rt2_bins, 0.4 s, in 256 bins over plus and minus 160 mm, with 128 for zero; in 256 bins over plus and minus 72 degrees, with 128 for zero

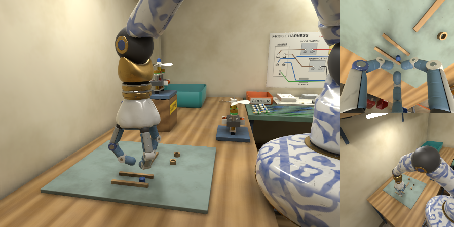R 464 124 55, 0 0 -100, -95 -30 0, 19, tips 0 -18 133, 16 8 132, -15 9 132. Base. Camera 211 558 290, 37 -90 -24, -92 -38 -1

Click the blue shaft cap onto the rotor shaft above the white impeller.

0 129 128 123 128 128 128 220 128 128 128 128 128 128 128 128 128 128 128 128
